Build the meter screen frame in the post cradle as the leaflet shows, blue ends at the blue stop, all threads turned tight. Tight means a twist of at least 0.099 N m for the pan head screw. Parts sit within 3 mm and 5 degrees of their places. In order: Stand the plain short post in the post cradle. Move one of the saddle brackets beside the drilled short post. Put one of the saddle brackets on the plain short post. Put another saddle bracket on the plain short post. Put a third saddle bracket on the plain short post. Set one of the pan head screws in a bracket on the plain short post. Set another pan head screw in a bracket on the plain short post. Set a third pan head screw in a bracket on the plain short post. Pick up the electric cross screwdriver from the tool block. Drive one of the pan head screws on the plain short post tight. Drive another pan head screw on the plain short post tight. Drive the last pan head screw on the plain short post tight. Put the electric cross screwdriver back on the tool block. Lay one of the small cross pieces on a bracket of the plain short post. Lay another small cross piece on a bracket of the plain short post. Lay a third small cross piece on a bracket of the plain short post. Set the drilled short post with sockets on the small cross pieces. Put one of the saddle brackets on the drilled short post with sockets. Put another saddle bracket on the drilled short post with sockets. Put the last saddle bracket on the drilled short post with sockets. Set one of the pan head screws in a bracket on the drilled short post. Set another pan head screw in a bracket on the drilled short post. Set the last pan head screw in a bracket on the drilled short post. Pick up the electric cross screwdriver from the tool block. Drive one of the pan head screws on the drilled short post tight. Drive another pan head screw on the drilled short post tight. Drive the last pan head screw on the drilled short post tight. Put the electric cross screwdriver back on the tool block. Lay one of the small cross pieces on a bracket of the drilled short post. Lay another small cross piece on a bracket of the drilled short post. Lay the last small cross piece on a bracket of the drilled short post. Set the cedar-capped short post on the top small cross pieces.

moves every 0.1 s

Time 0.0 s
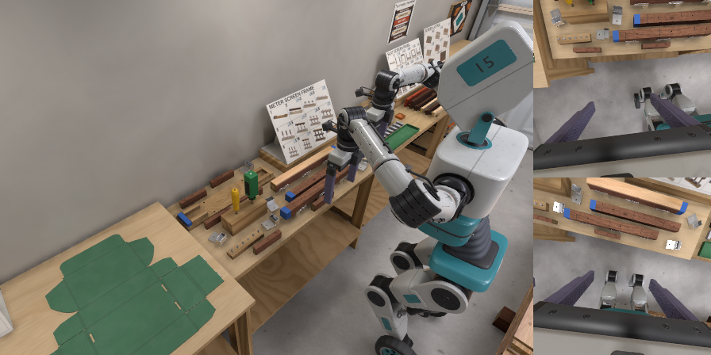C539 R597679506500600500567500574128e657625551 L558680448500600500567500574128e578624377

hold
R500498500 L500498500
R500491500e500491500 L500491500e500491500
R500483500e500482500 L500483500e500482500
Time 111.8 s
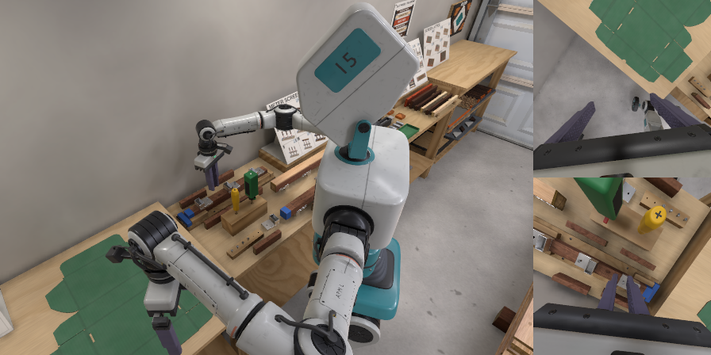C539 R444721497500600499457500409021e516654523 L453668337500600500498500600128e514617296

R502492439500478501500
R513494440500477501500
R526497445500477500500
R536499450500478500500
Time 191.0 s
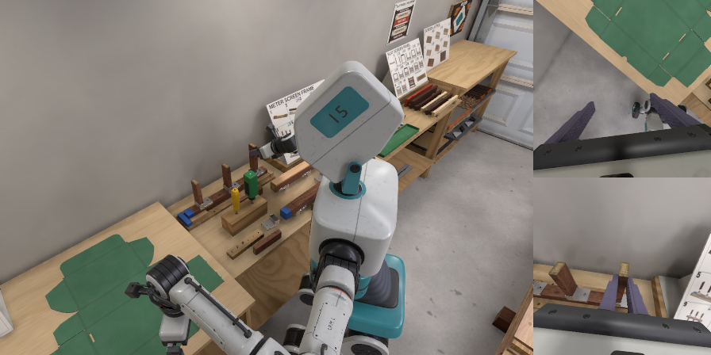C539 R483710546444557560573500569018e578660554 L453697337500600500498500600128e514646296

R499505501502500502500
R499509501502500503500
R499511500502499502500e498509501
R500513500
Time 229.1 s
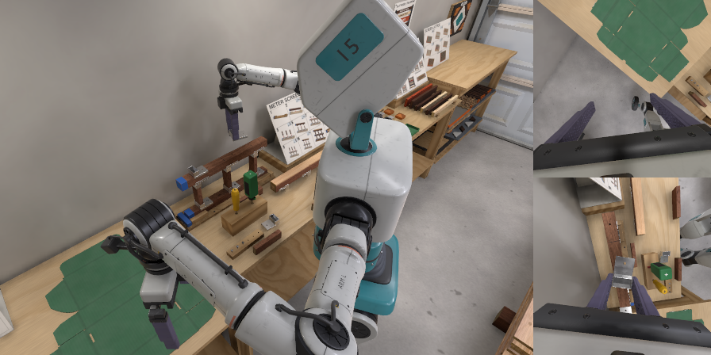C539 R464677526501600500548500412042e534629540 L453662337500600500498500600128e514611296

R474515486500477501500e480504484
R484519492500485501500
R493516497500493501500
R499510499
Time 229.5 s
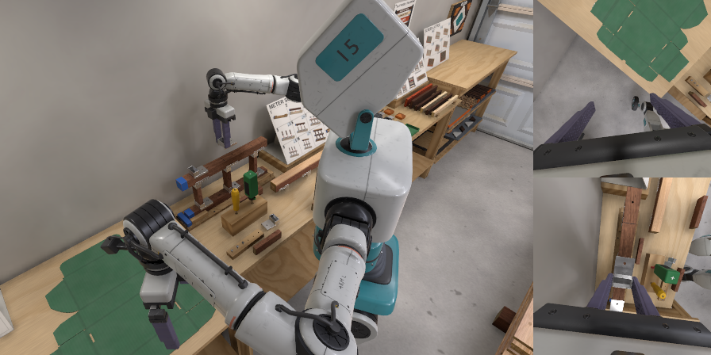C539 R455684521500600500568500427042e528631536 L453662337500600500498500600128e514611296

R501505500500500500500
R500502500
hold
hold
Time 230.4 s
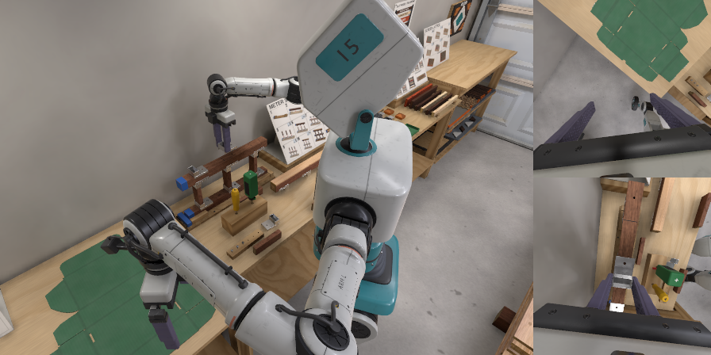C539 R455689521500600500568500427042e528634536 L453662337500600500498500600128e514611296

R499521499
R500516500
R500512500
R500509500
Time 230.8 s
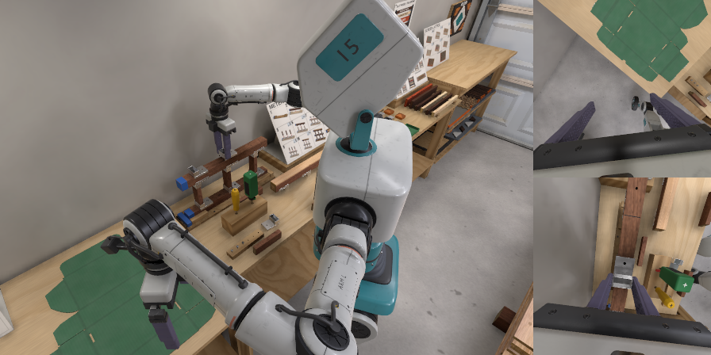C539 R455697521500600500568500427042e528638536 L453662337500600500498500600128e514611296

R500508500
R500506500
R500503500
hold
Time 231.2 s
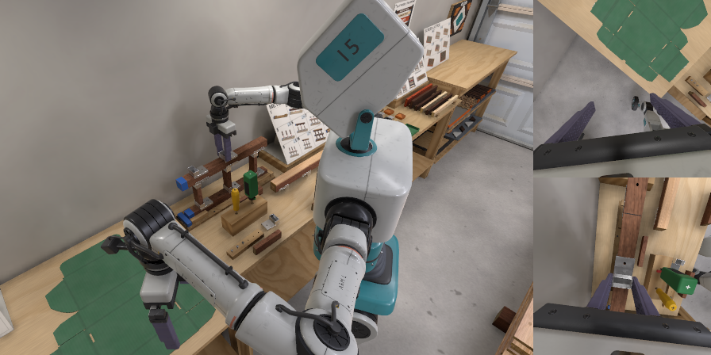C539 R455699521500600500568500427042e528639537 L453662337500600500498500600128e514611296

hold
R500502500500500500511
hold
hold
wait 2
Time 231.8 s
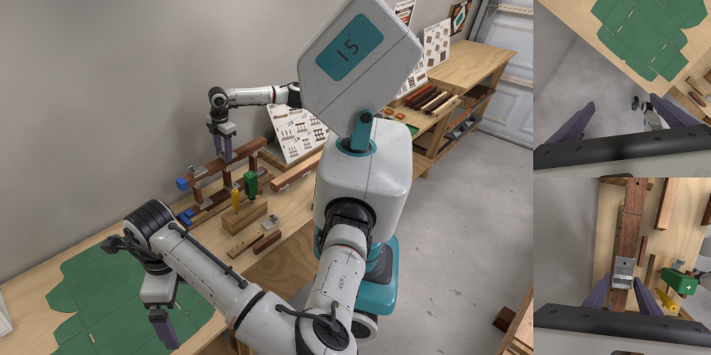C539 R455700521500600500568500427053e528639537 L453662337500600500498500600128e514611296

hold
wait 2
R500493500
R500486500
R500477499
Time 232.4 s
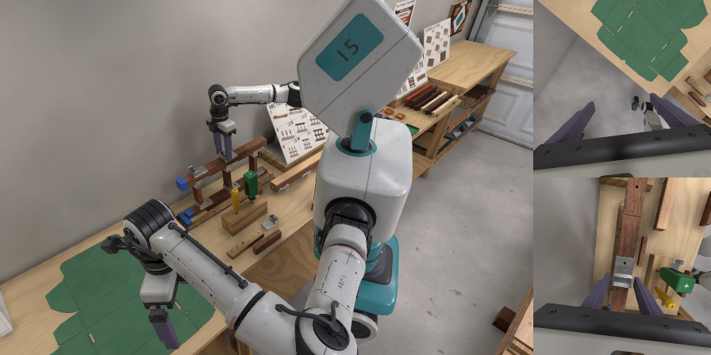C539 R455697521500600500568500427053e528637537 L453662337500600500498500600128e514611296

R502471498500498500500
R507466495500493500500
R514465490500487500500
R524473482500479500500
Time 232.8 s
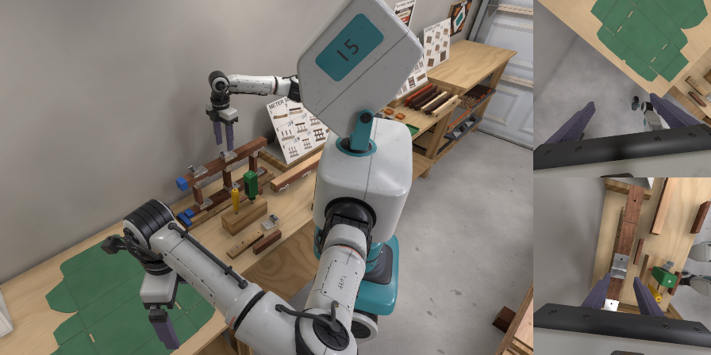C539 R457685519499600500573500432053e530632537 L453662337500600500498500600128e514611296

R533483475500472499500e517489512
R539494471500468499500e521489514
R542502469500467499500
R543509468500468499500
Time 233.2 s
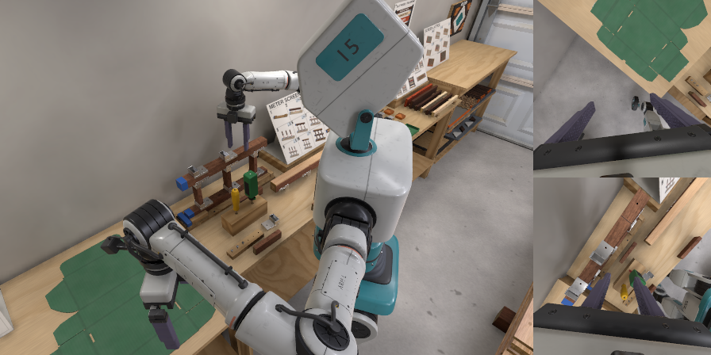C539 R474679506499600501597501475053e538628543 L453662337500600500498500600128e514611296

R543513468499468499500
R542518469499468498500
R540524470500469498500
R537532472499471499500
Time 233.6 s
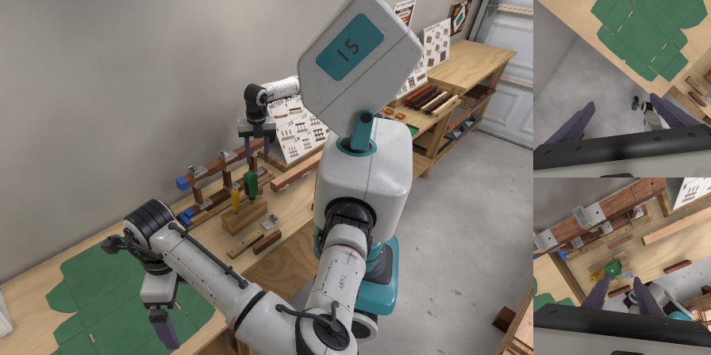C539 R492686493499600501598501522053e543632546 L453662337500600500498500600128e514611296

R534539475499473499500
R528548479499477499500e501519502
R521554484499482499500
R513554490500488499500
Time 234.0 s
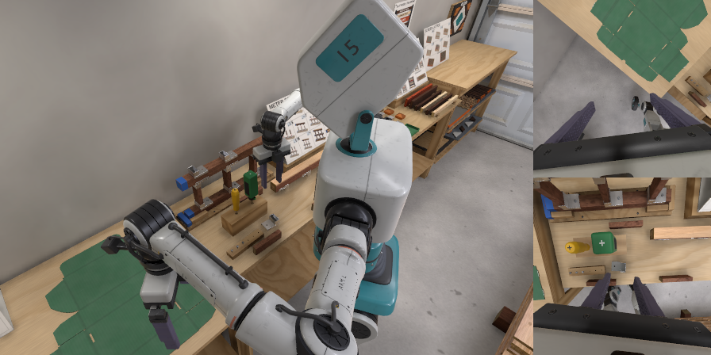C539 R504706484500600500584500554053e544641547 L453662337500600500498500600128e514611296

R507550494500493500500
R503540497499497500500
R501529499499499500500
R500518500
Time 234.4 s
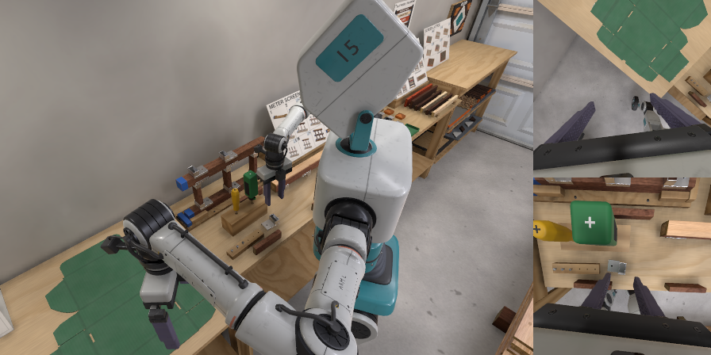C539 R506724482500600500580500560053e544650546 L453662337500600500498500600128e514611296

R500509500
R500504500
hold
hold
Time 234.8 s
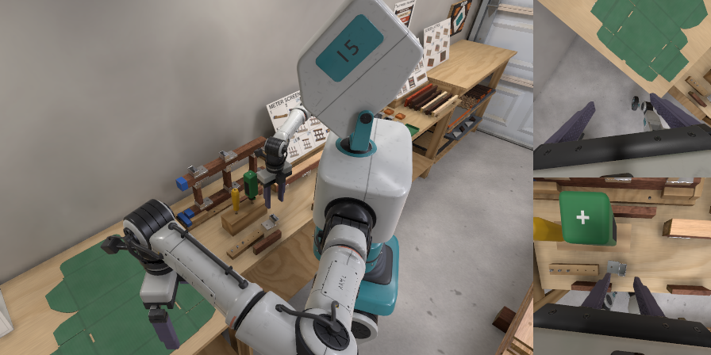C539 R506727482500600500580500560053e544651546 L453662337500600500498500600128e514611296

hold
R500505500
R500511500
R501521500
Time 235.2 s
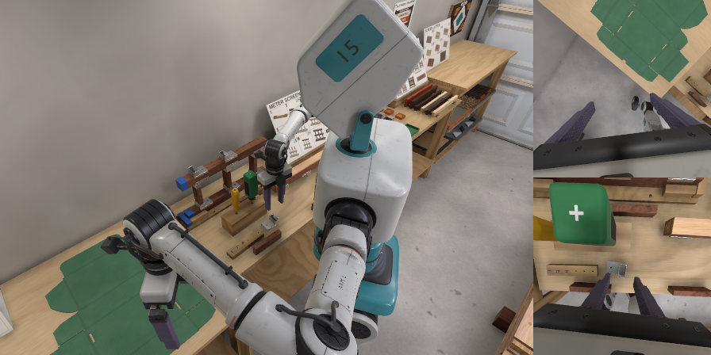C539 R506730482500600500580500560053e544652546 L453662337500600500498500600128e514611296

R501529500
R501535500
R500536500
R500530500
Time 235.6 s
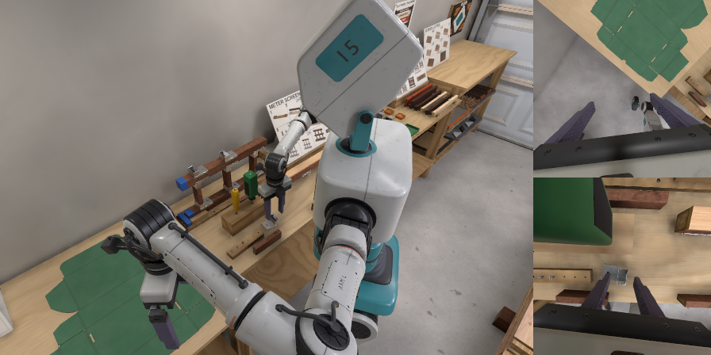C539 R506745482500600500580500560053e544659544 L453662337500600500498500600128e514611296

R500522500
R500513500
R500506500
R499502500
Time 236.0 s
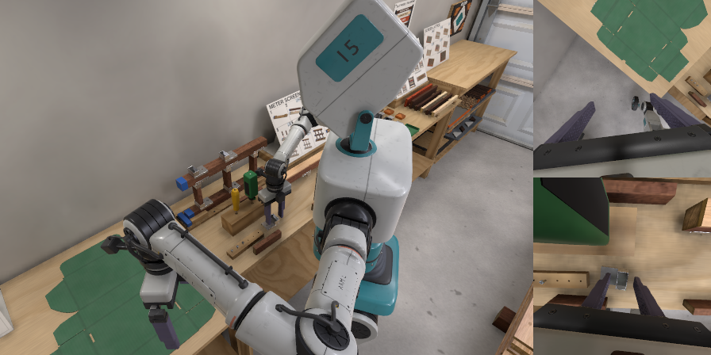C539 R506750482500600500580500560053e544662543 L453662337500600500498500600128e514611296

R500502500
hold
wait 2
R500499500500500500460
R500500500500500500460
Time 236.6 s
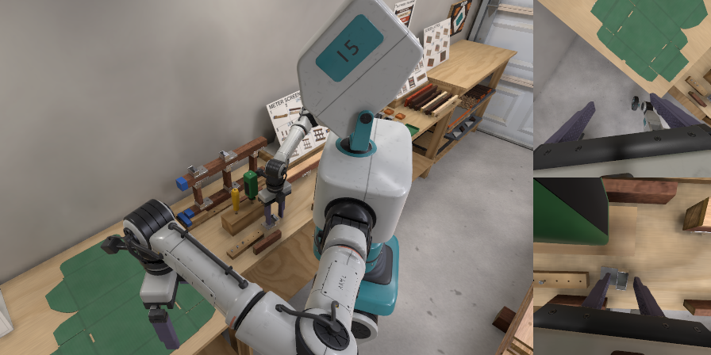C539 R506751482500600500580500560053e545663543 L453662337500600500498500600128e514611296

R500500500500500500460
R500500500500500500460
R500500500500500500470
hold
R500496500
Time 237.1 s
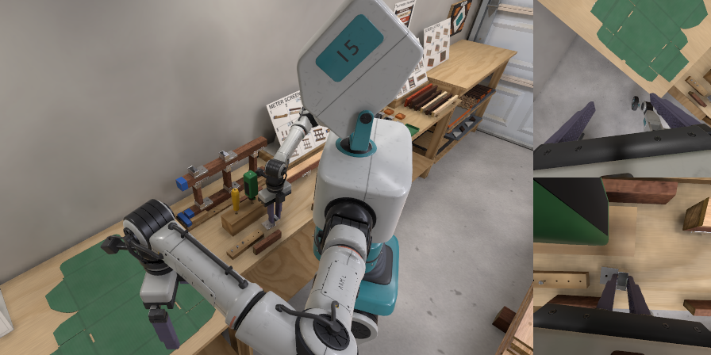C539 R506751482500600500580500560023e545663543 L453662337500600500498500600128e514611296

R500490500
R500479500
R500465501500501500500
R502453503500504500500
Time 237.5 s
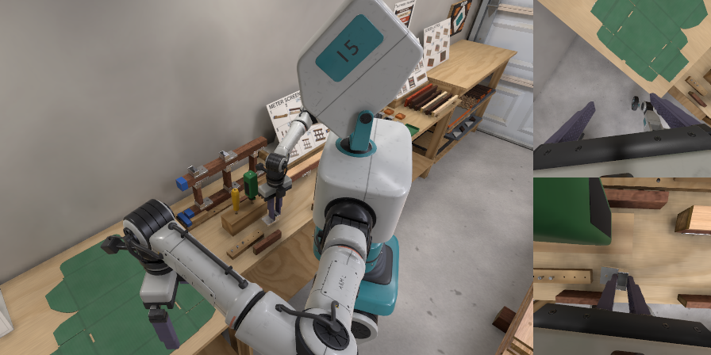C539 R506744482500600500580500559023e545659545 L453662337500600500498500600128e514611296

R503443506500507499500
R505440510500513499500
R506441515500519499500
R507445520500525499500
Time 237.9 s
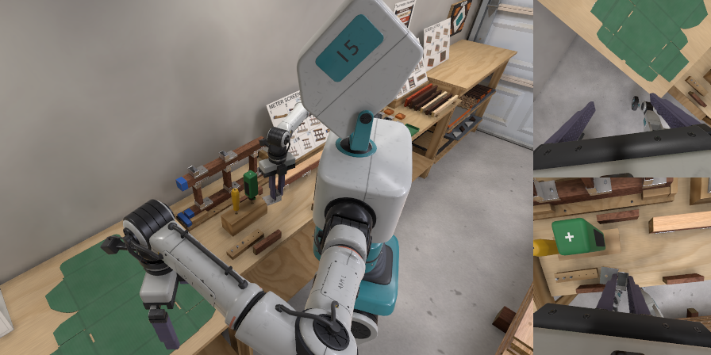C539 R508719485499600500588501547023e550647549 L453662337500600500498500600128e514611296

R506451524500530499500
R504457528501534499500
R502463531501537499500
R500468532500539500500e525485506
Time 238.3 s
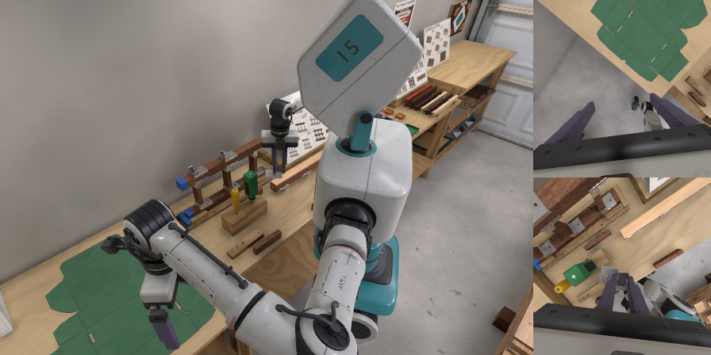C539 R510697498500600500600500494023e560639553 L453662337500600500498500600128e514611296

R498473532500540500500e524487506
R496476532500540500500
R494478532501540500500
R491481532501541500500
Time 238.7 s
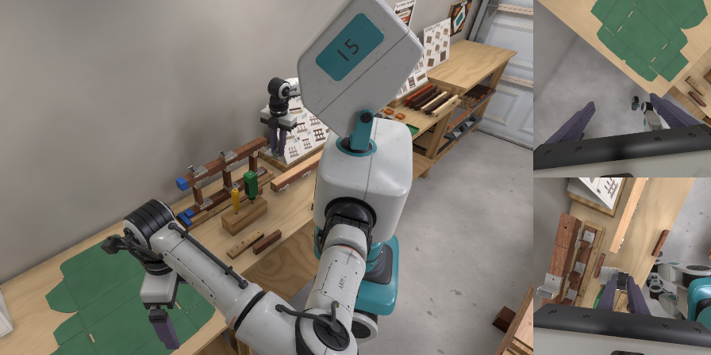C539 R509686512500600500578500438023e569635555 L453662337500600500498500600128e514611296

R489483531501541500500
R487484531500541500500
R485486530500541500500
R483488529501542500500
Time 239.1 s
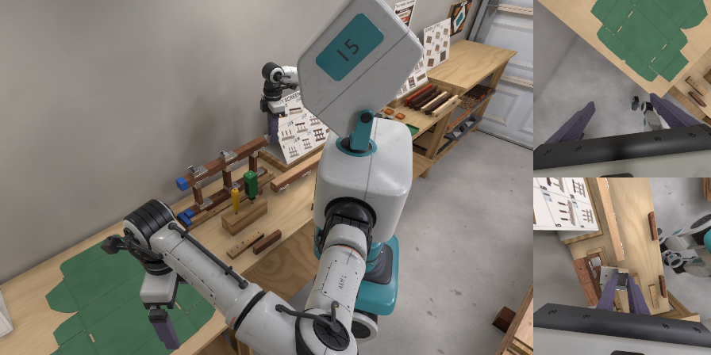C539 R504679526500600499527499404023e569634555 L453662337500600500498500600128e514611296

R481489527502542500500e491492498
R478492526501541500500
R476495525501541501500
R476500522501540501500
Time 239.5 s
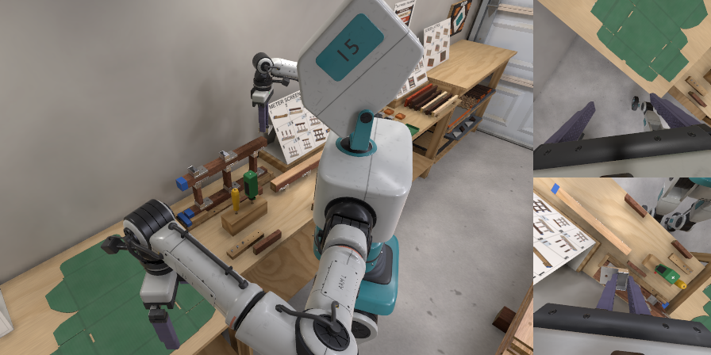C539 R496675536501600499472499404023e564631554 L453662337500600500498500600128e514611296

R476505517501536500500
R480512512501528500500
R486519507501517501500
R493519503500509501500
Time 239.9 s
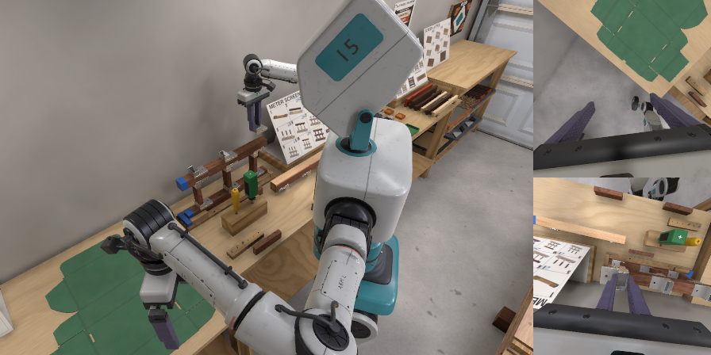C539 R486680543500600500429500430023e558632552 L453662337500600500498500600128e514611296

R498512501
R500506500
R500503500
hold
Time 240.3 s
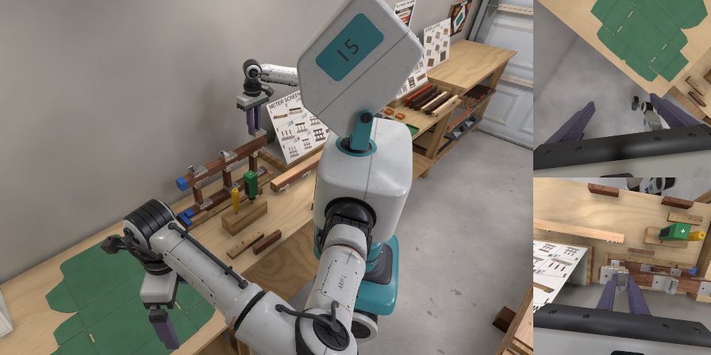C539 R486684544500600500427500432023e558634552 L453662337500600500498500600128e514611296

hold
R500500499
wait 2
R498504502
R497508505
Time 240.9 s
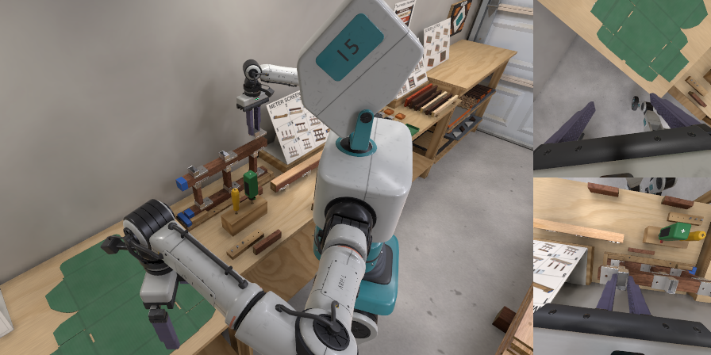C539 R485684544500600500427500432023e558634552 L453662337500600500498500600128e514611296

R494515507
R493519508
R495520506
R498518503
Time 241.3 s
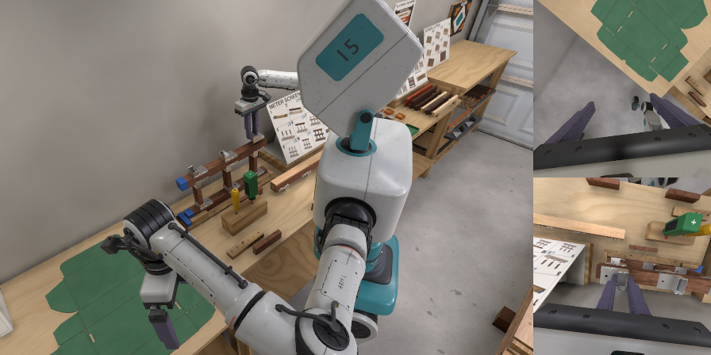C539 R483692547500600499427500432023e557636552 L453662337500600500498500600128e514611296

R500514501
R500510500
R500508500
R501507500
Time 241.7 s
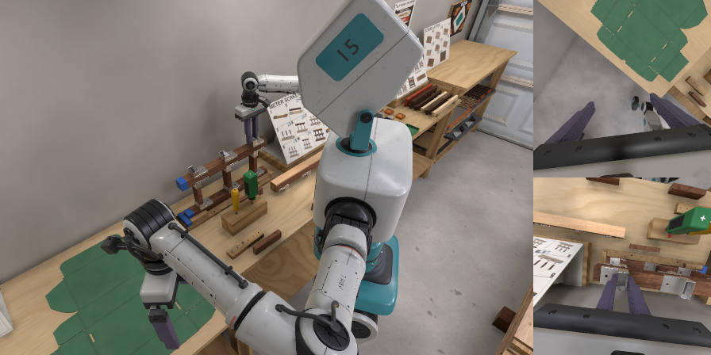C539 R483697547500600500427500432023e557638552 L453662337500600500498500600128e514611296

hold
R500502500
R500502500
hold
R500502500500500500511
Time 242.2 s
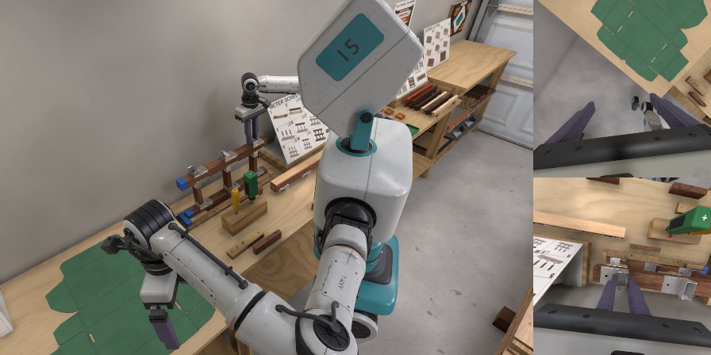C539 R483697547500600500427500432023e557638552 L453662337500600500498500600128e514611296

hold
hold
hold
hold
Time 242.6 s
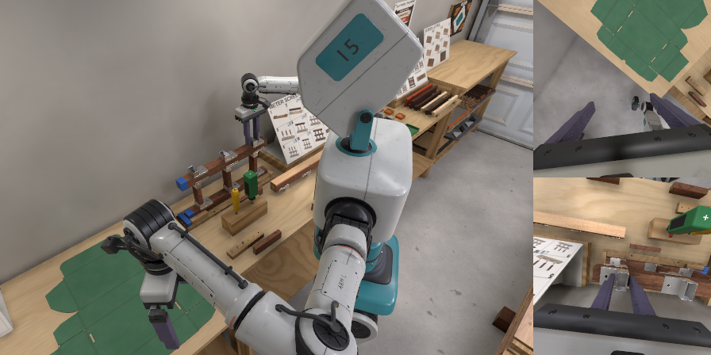C539 R483698547500600500427500432034e557638552 L453662337500600500498500600128e514611296

hold
R500493500
R500486500
R500477499
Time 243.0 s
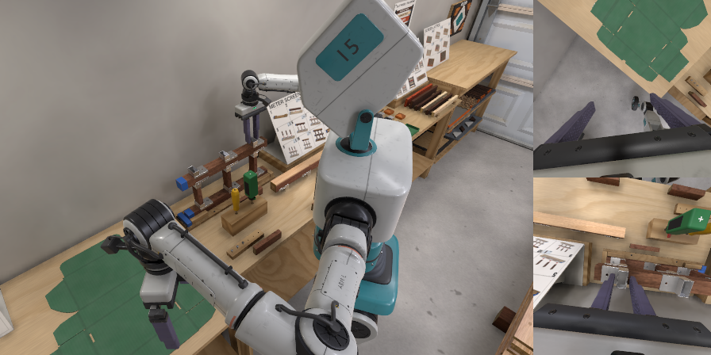C539 R483694547500600500427500432034e557638552 L453662337500600500498500600128e514611296

R500472496500498500500e495486498
R499473486500494500500e495488498
R498478473500490500500e493491497
R497487457500486499500
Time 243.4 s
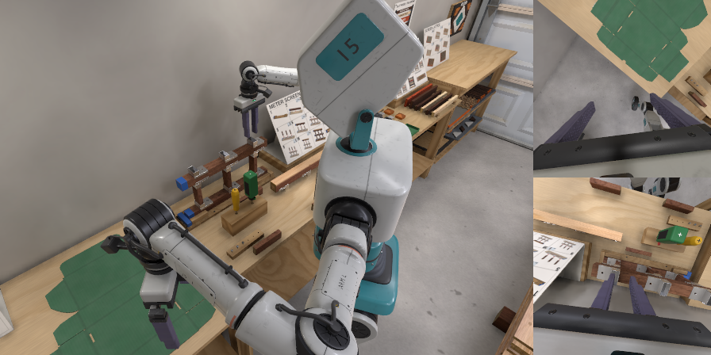C539 R482683538500600500435500424034e555633551 L453662337500600500498500600128e514611296

R497494446500483499500
R496500439500481500500
R496505438500481500500
R496508438499481500500
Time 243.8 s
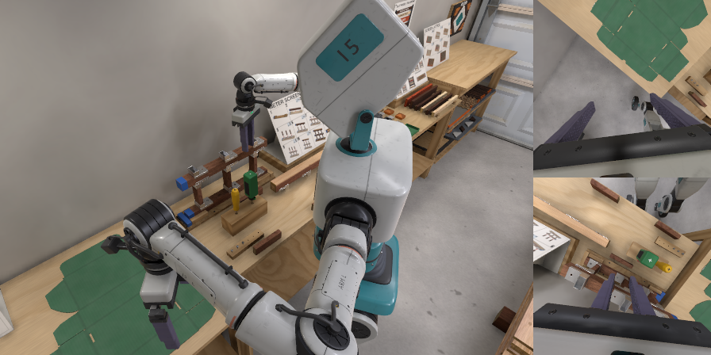C539 R480684512500600501459501409034e546632548 L453662337500600500498500600128e514611296

R497510438499482500500
R497512438499482500500
R496514438499482500500
R496518439499482500500
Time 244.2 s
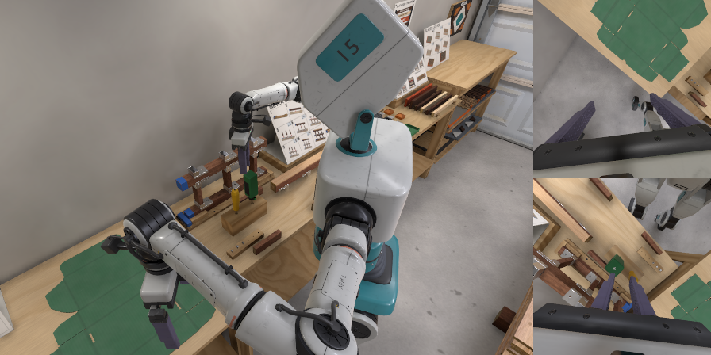C539 R478689485500600500485500401034e532634539 L453662337500600500498500600128e514611296

R496521440499482500500e467506470
R496525443500483500500e469507468
R497531446500484500500
R497541453499485500500
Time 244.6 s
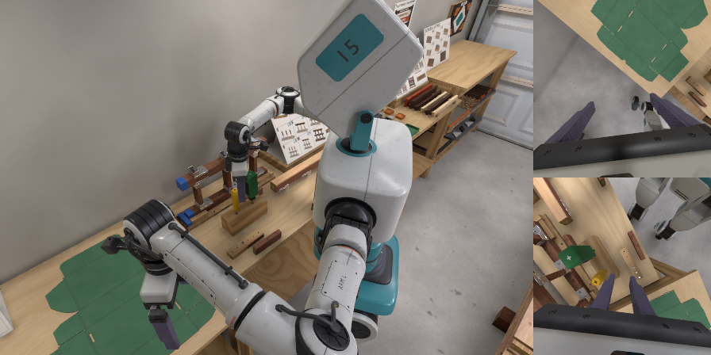C539 R476700463501600501508501400034e517638525 L453662337500600500498500600128e514611296

R497547462499487501500
R498551475499490501500
R499550485499494501500
R499543494
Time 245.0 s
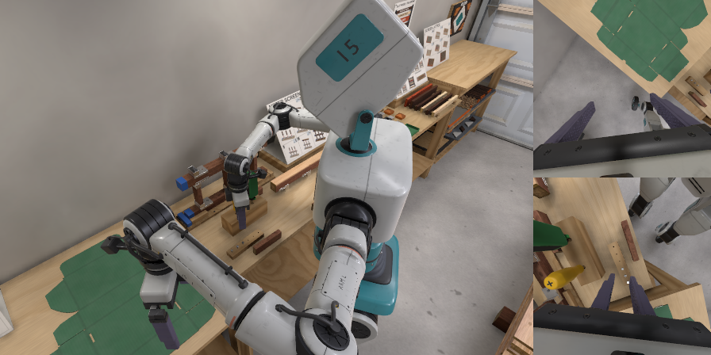C539 R476724450500600500524500403034e512649516 L453662337500600500498500600128e514611296

R500532498
R500519500500500500500
R500509501
R500504501
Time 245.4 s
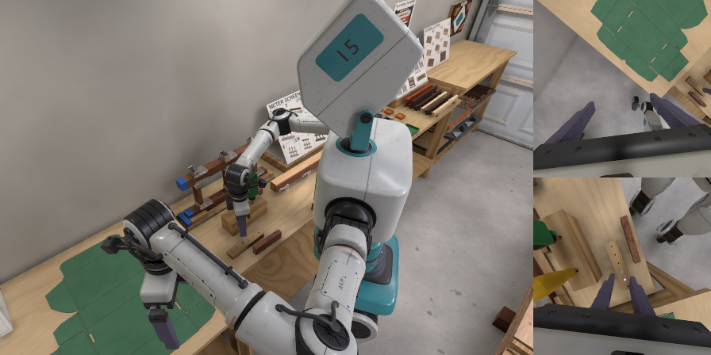C539 R476731450500600500524500403034e512654514 L453662337500600500498500600128e514611296

R500502501
hold
hold
R499506501
R499513501
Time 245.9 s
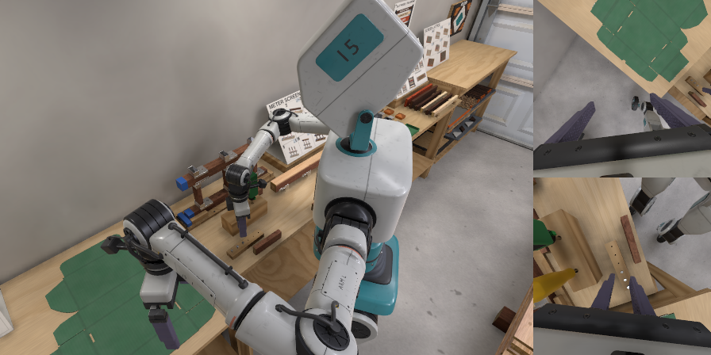C539 R475732450500600500524500403034e513654515 L453662337500600500498500600128e514611296

R499522501
R500530501
R500530500
R500525500
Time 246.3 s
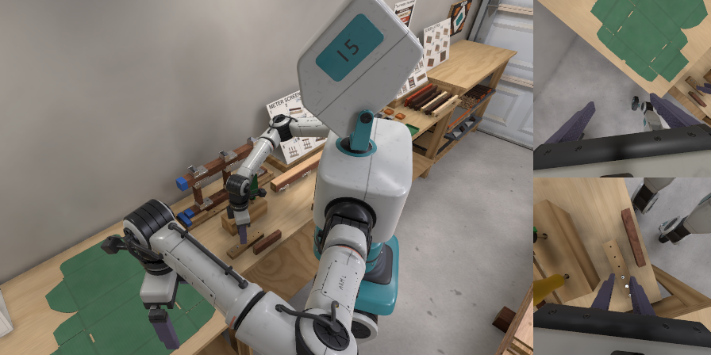C539 R475744451501600500524500403034e513660513 L453662337500600500498500600128e514611296

R500516500500499501500
R500509499
R500504500
R500502500
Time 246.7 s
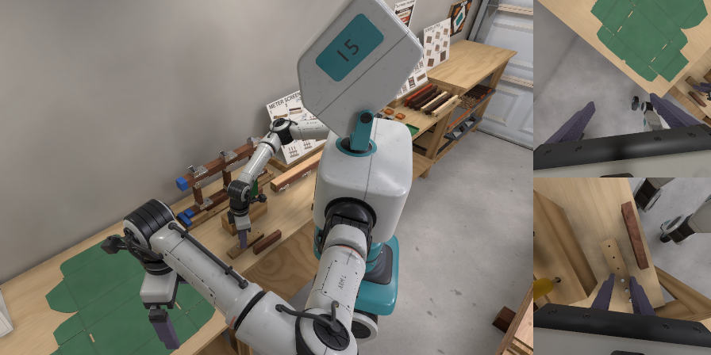C539 R475749451500600500525500403034e514663512 L453662337500600500498500600128e514611296

hold
hold
R500500500500500500466
hold
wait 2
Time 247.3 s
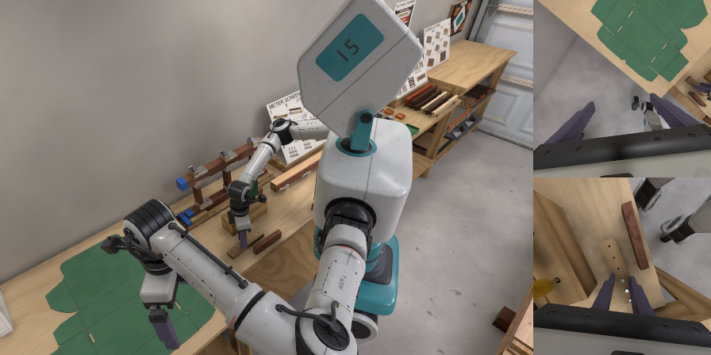C539 R475749451500600500524500403022e514663512 L453662337500600500498500600128e514611296

hold
hold
R500499500
R500493500
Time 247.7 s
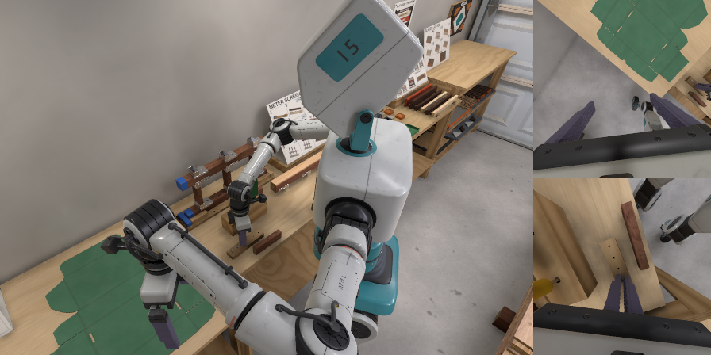C539 R475749451500600500524501403008e514663512 L453662337500600500498500600128e514611296

R500485500
R500474500
R500463500500501500500
R499451502500502499500
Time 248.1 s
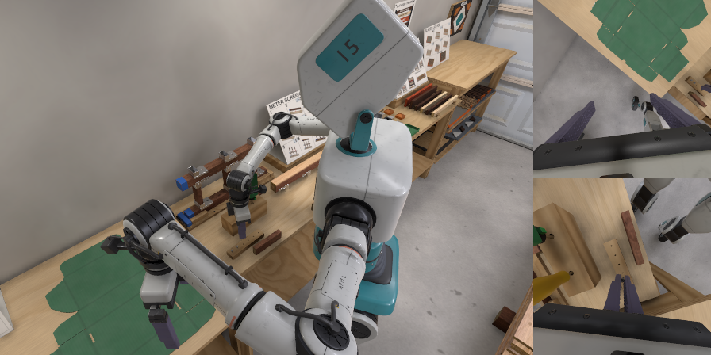C539 R475735451499600500523500403008e513657514 L453662337500600500498500600128e514611296

R497441505500503499500
R493437509500506499500
R490437512500509499500
R485440519500512499500
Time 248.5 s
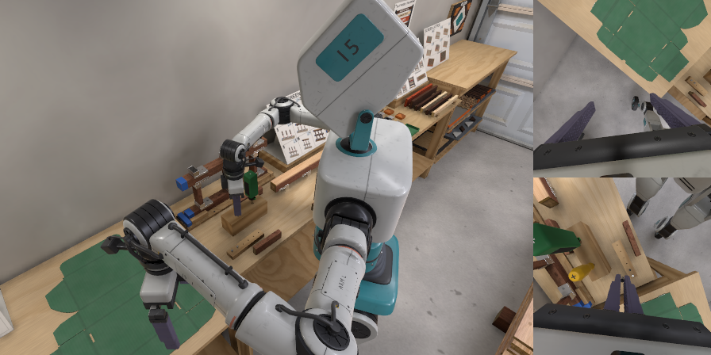C539 R472711454500600500515500401008e513644518 L453662337500600500498500600128e514611296

R480445525500515500500
R474451531500519500500
R470457536501522500500
R468464540501523500500
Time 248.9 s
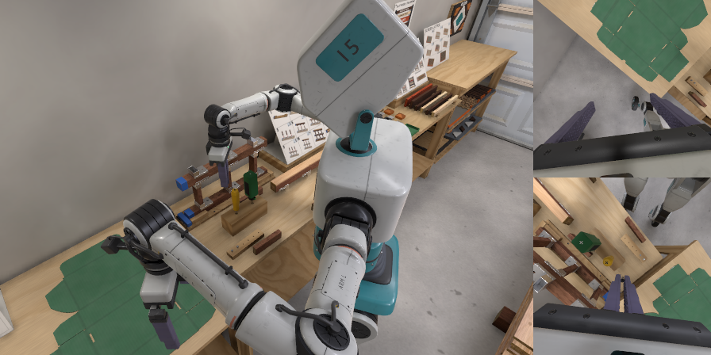C539 R460687470500600500483500401008e514633520 L453662337500600500498500600128e514611296

R466469542501523500500
R464474544500525501500
R464479544501525501500
R465486544501525501500
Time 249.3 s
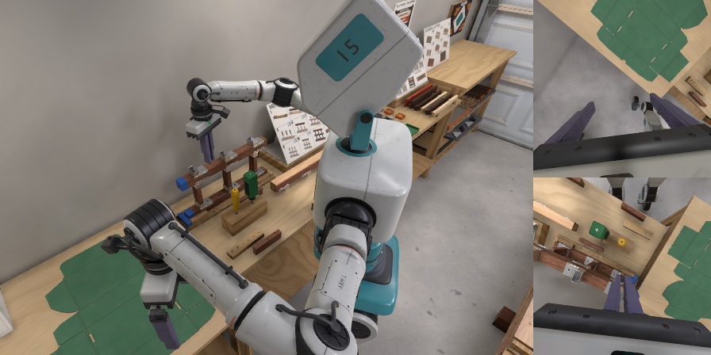C539 R445676489501600499448500414008e513627517 L453662337500600500498500600128e514611296

R467493539501524501500
R474505531501519501500
R482515522502514501500
R490522512502508501500
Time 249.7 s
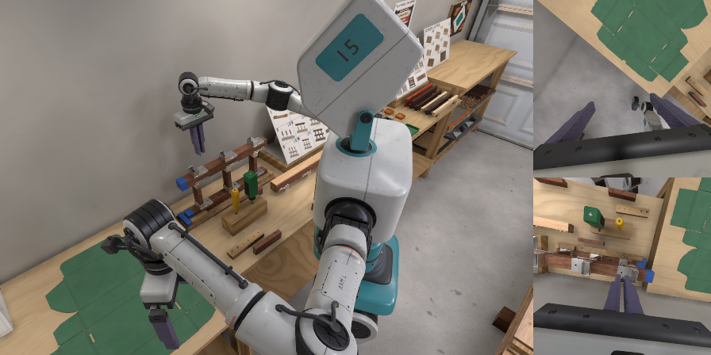C539 R436679501501600500427500431008e509626509 L453662337500600500498500600128e514611296

R496523504
R499517501
R500508500
R500503500
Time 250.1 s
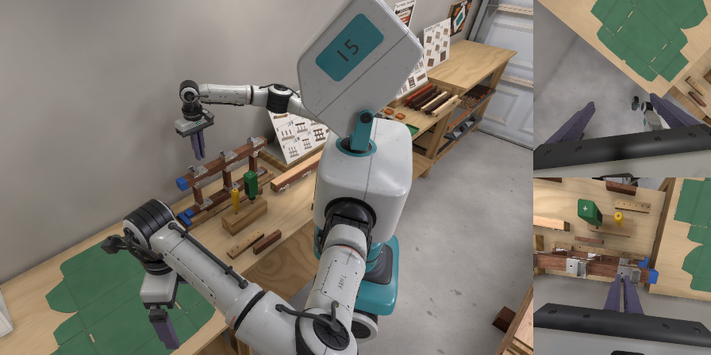C539 R436685502500600500427500432008e509629510 L453662337500600500498500600128e514611296

hold
hold
hold
R500504501501501499500
R499508501502501498500
